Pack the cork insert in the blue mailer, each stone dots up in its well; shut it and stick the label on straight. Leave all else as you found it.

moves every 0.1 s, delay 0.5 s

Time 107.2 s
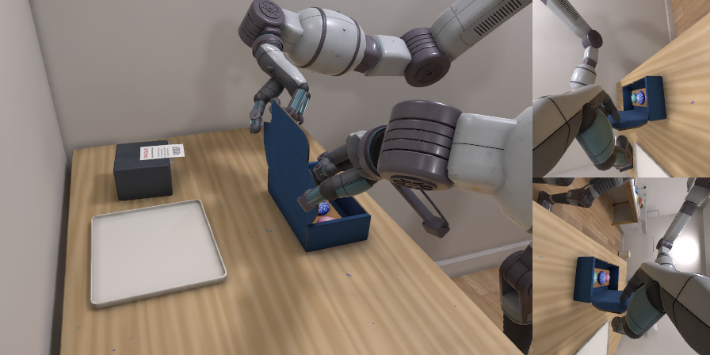C530 R503591461460564435585500447020t521530653i522586654m509554593e601578544 L518593407429564530461501408020t524470633i526414635m509445593e645545324

R503502498i501496500 L502502502t500498500i501505500
R505501500t500498500i500496500 L505501503i500505500
R507501501i500496500 L507500504t500498500i500505500
R507500500i500496500 L507500505t500497500i501505500
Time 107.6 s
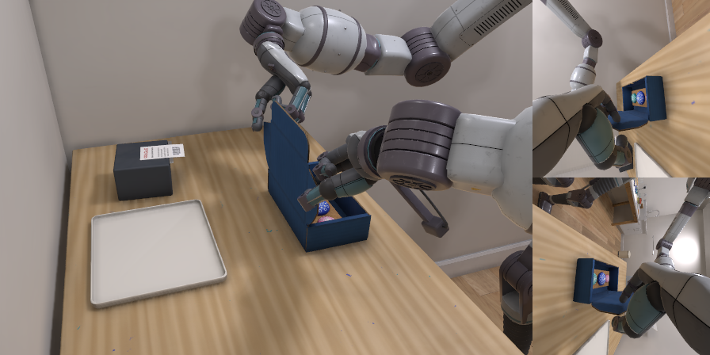C530 R504590462459564435585500447016t521533653i523583655m509554593e602579545 L518593408429564530461500408015t524467633i526418635m509445593e645545324

R508500499i500496500 L507500506t500501500i501505500
R508500497500503500500i500496500 L506500508500497500500i501505500
R508500496500507500500i500496500 L504500508499493500500t500500499i499500500
R508500494500512500500i500496500 L503500509499488500500t500494498i500502498m500500499e504493492
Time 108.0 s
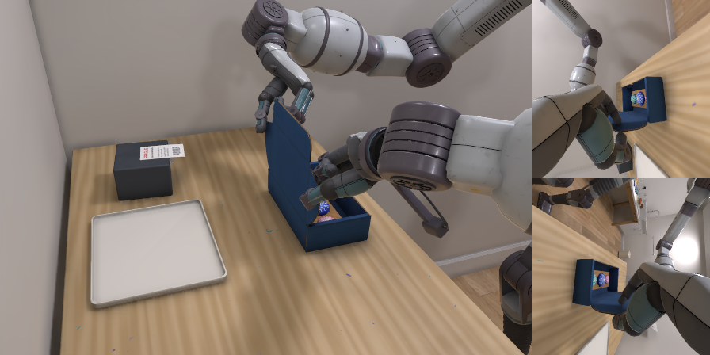C530 R505590461459564435585500447013t521534653i523579655m509554593e603580545 L519594409429564530461500408009t524464633i526424635m509445593e646545324

R508499493500516500500i500496500 L503500509500484500500t501490497i501504497m500501496e504489490
R508500492500518500500i500499500 L502500509501482500500t501489496i501507496
R506499491499518500500t501509499i501496499m500500499 L500499508501482500500m500500496
R505501490499518500500t502515497i502491496m500499496 L500500509500482500500t502490497i501506499m500500496
